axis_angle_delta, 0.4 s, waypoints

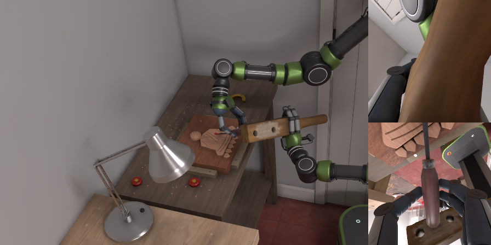R 650 -10 135, -41 38 -83, -67 -74 -1, 22, tips 0 -18 144, 12 21 146, -12 21 146. L 467 -56 188, 11 -68 72, 46 -61 -65, 0, tips 0 1 142, 12 -2 144, -12 -8 142. Base. Camera 516 1301 1275, 19 -76 -63, -98 -11 -16

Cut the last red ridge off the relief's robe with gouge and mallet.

right position: 0.3 -0.2 -0.1; rotation: -0.64 0.14 -0.76 0.1; gripper: 0.7; thumb: 0.0 2.5 -1.2; index: 0.0 -2.0 -0.8; middle: 0.0 -2.0 -0.8
left position: -1.9 1.5 1.6; rotation: 0.16 -0.60 0.78 14.5; thumb: 0.0 -1.8 -1.2; index: 0.0 1.6 -0.8; middle: 0.0 0.6 -0.2
base: 0.0 0.0 0.0
